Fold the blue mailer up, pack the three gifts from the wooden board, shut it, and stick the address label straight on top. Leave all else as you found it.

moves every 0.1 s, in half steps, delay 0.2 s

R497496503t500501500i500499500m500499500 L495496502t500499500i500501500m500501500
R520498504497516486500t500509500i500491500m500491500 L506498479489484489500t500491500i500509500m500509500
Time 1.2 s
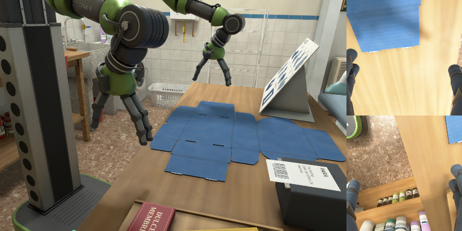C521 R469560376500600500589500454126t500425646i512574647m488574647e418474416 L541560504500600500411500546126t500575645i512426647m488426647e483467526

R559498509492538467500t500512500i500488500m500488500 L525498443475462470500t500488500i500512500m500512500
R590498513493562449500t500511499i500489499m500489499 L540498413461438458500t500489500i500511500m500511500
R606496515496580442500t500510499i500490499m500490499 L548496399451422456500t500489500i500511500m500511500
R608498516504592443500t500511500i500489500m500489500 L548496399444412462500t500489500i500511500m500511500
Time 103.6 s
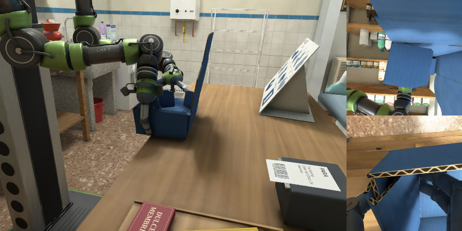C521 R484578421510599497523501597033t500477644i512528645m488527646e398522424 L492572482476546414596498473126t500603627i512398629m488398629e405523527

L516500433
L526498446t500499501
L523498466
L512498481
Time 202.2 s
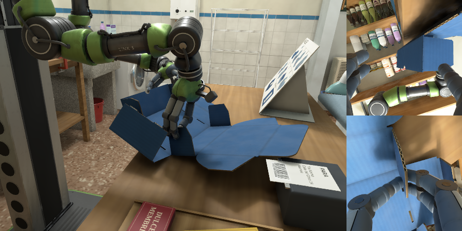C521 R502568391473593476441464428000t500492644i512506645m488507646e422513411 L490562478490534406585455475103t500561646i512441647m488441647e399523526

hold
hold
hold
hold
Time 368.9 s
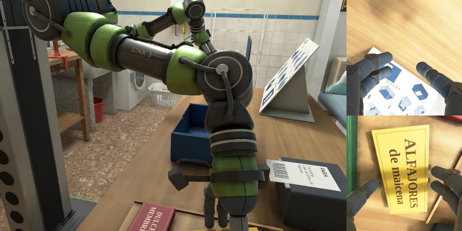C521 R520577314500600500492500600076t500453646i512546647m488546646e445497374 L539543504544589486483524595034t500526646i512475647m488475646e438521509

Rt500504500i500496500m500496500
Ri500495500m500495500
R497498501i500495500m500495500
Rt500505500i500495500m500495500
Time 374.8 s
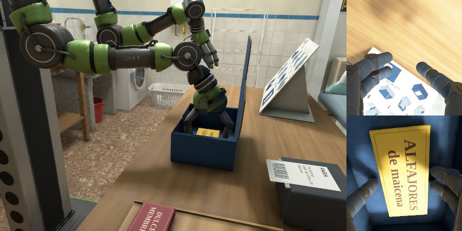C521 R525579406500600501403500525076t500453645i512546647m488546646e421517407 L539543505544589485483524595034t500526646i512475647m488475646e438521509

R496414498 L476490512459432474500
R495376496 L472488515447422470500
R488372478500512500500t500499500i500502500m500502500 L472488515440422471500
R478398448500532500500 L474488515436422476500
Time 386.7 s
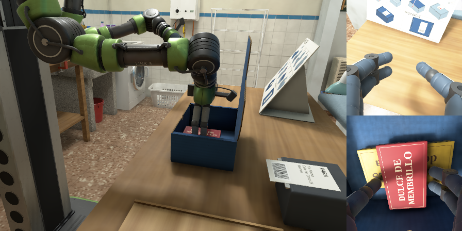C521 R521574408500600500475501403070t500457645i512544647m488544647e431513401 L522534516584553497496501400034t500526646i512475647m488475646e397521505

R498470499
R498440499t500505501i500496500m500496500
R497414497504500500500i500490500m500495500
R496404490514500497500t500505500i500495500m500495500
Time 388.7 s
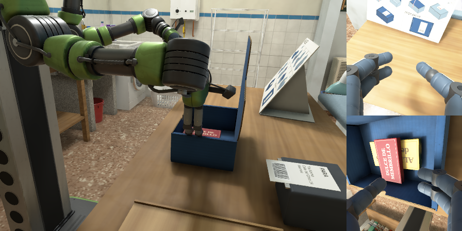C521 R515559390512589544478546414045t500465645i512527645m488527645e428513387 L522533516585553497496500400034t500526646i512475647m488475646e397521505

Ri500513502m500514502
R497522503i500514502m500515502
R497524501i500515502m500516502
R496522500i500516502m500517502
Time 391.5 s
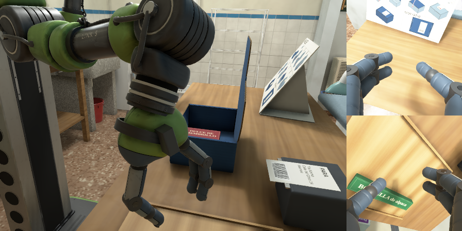C521 R501560314528596504575476561052t500465645i512534646m488534647e430508375 L523534516584554497496501400034t500526646i512475647m488475646e397521505

R491516421458424498500
R498508462476462496500
R504500491
hold
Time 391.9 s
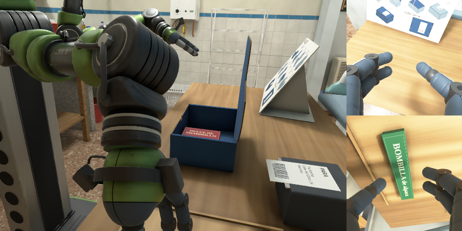C521 R499565296528596494528498596052t500465645i512534646m488534647e424510374 L522533516585553497496501400034t500526646i512475647m488475646e397521505

hold
R499498502
R497498501500500500500
R514512497502498505500
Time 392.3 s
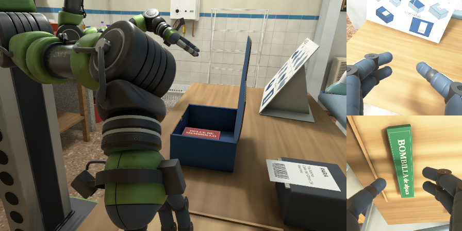C521 R499565296529595492526500597052t500465645i512534646m488534647e423511375 L522534516584553497496501400034t500526646i512475647m488475646e397521505

R544536488504498512500
R556552484505496515500
R541556491505498515500
R514546497504500512500t500502500i500499500m500499500
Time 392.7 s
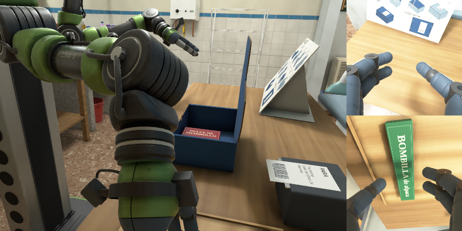C521 R504569294525597494525500597052t500465645i512534646m488534647e427508372 L522533516585553497496501400034t500526646i512475647m488475646e397521505

R501530503501500509500t500508499i500494499m500494499
R497516503t500502500i500499500m500498500
R497506503499500502500t500509498i500493499m500492499
Rt500500501i500501500m500500501
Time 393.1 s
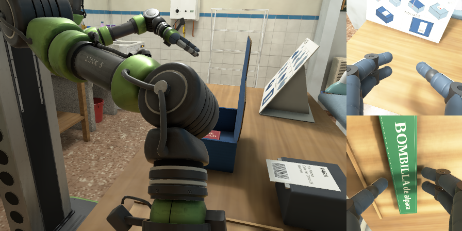C521 R507577293518598496524500597045t500469645i512531646m488532646e436500366 L522534516584553497496501400034t500526646i512475647m488475646e397521505

Rt500499501i500500501m500500501
Rt500503501i500497501m500496500
hold
Rt500505500i500495500m500494500
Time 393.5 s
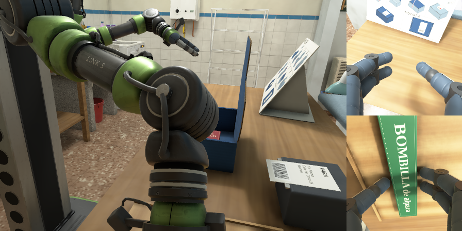C521 R507578293517598496525500597043t500470646i512530646m488530647e437499366 L522534516584553497496501400034t500526646i512475647m488475646e397521505

Rt500505500i500495500m500495500
Rt500500499i500495500m500501500
Rt500501500i500499500m500499500
Rt500509497i500495498m500493498
Rt500517495i500490497m500487497
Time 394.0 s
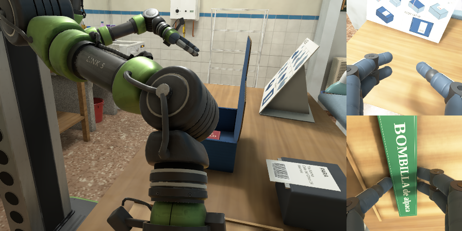C521 R507577293517598496525500597034t500474646i512525647m488526647e437499366 L522533516584553497496501400034t500526646i512475647m488475646e397521505

Rt500521492i500485495m500484495
Rt500519493
Ri500484495m500484495
hold
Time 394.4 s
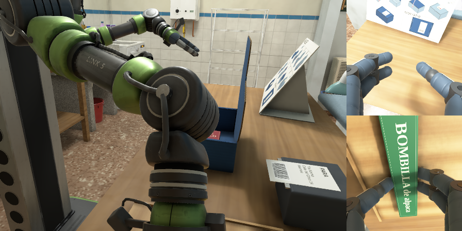C521 R507578293517598496525500597030t500477645i512525646m488524647e437499366 L522534516584553497496501400034t500526646i512475647m488475646e397521505

hold
R499476502
R499450502500496500500
R499404502499482502500
R498372510498466504500
R496376546500448506500
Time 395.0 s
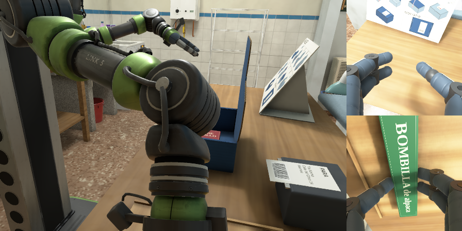C521 R507574293517598496524500597030t500478645i512525646m488524647e436500367 L522534516584553497496501400034t500526646i512475647m488475646e397521505

R496404589500436506500
R495446630500428506500
R495476651500424504500
R493494661501424503500 L499500502498500499500
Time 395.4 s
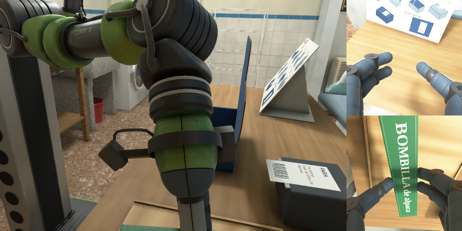C521 R507554300515599499497501600030t500478645i512525646m488524647e431506372 L522533516584553497496501400034t500526646i512475647m488475646e397521505

R494502664503424503500
R494502664504424502500
R496504664504426500500
R500504664505432498500
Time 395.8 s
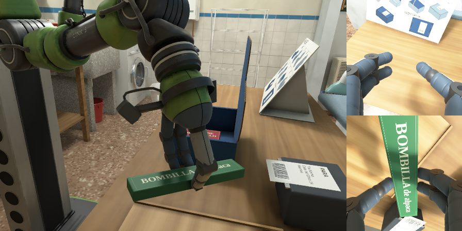C521 R506551327511599505453501588030t500478645i512525646m488524647e421515385 L522534516585553496496500400034t500526646i512475647m488475646e397521505

R509504663505442498500
R526502660508452497500
R542502657508462497500
R554500654506464496500
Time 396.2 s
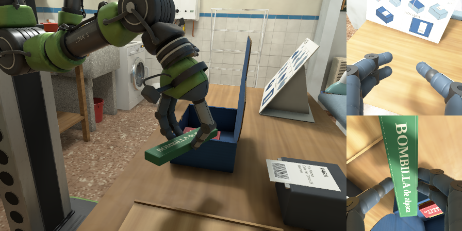C521 R507552356508599510421500562030t500478645i512525646m488524647e412520395 L522534516585553496496500400034t500526646i512475647m488475646e397521505

R557502653505464498500
R557504653503464499500
R555516646503466499500
R541556612503474499500
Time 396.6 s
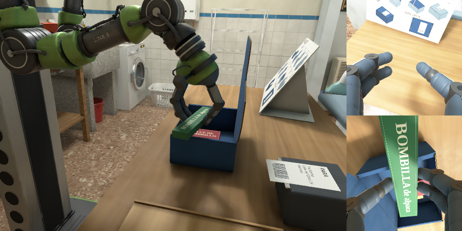C521 R515552383507599515409500542030t500478645i512525646m488524647e414520400 L522534516585553496496500400034t500526646i512475647m488475646e397521505

R525596571503482499500
R511600532
R502572512501496498500
R497536501
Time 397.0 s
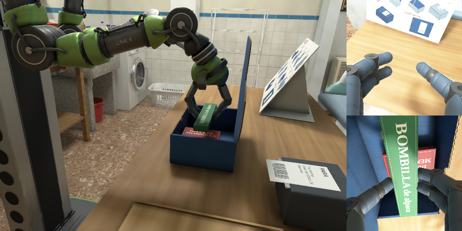C521 R523560404504599516403499525030t500478645i512525646m488524647e419518404 L522534516585553496496500400034t500526646i512475647m488475646e397521505

hold
Rt500517494m500483494
hold
hold
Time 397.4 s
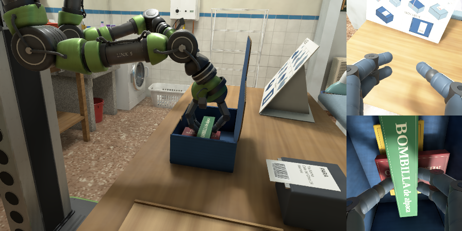C521 R524570405504598517403500523030t500478645i512525646m488524647e418518404 L522534516585553496496500400034t500526646i512475647m488475646e397521505

hold
hold
R499498497
hold
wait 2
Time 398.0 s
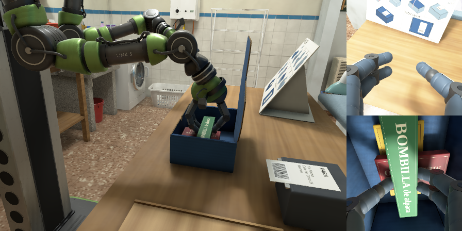C521 R524570405504598517403500524030t500477645i512524646m488524646e418518404 L522534516585553496496500400034t500526646i512475647m488475646e397521505

R498500499t500513496i500488496m500487496 L516502457502516505500t500499500
R498494499t500504499i500496499m500496499 L534504412504534512500i500501500m500501500
R498470499t500499500i500501500m500501500 L549506380505548515500
R499440497t500498500i500502500m500502500 L551508374503552514500
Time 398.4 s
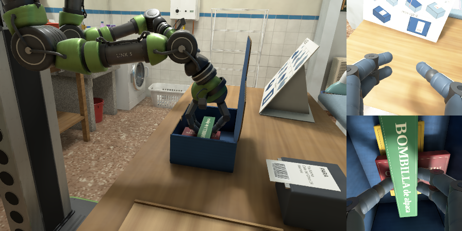C521 R524570405504598517403500524030t500477645i512524646m488524646e418518404 L524534512584554493491501400034t500526646i512475647m488475646e398521506

R493404484500504500500t500498500i500503500m500503500 L550510371501552509500
R488388467502512501500t500501500i500499500m500499500 L548510371500554506500
R479408450504542500500t500505499i500495499m500495499 L548508371497554503500
R475444440512576498500t500509497i500492498m500492498 L548508371496554500500
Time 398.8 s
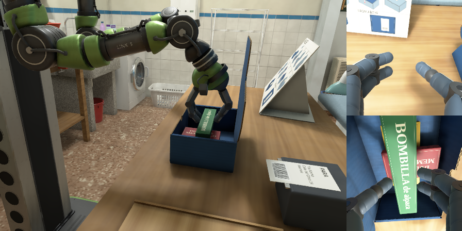C521 R524559404505598517403500525036t500474645i512527646m488527647e419518404 L533536490573561470461501408033t500525646i512476647m488476646e413523512

R472472437516604498500t500499500i500499500m500499500 L554510373493554495500
R474482436522618498500t500496502i500501501 L560514375492552493500
R476484438527624498500t500495502 L577522391491548490500
R476488436533624498500 L586526410489542489500
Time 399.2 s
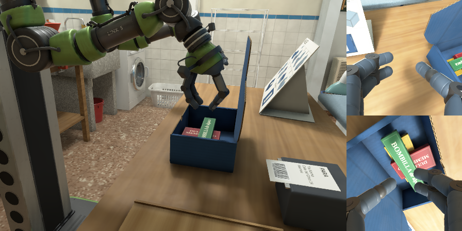C521 R520549393514597520425498566027t500478644i512522646m488522646e417519403 L542538466560559447434499425033t500525646i512476647m488476646e433522512

R476488438539624501500 L566520445492528493500
R476488438542622502500 L532508474
R476486436549620503500 L505500493499504497500
R476486436555616499500
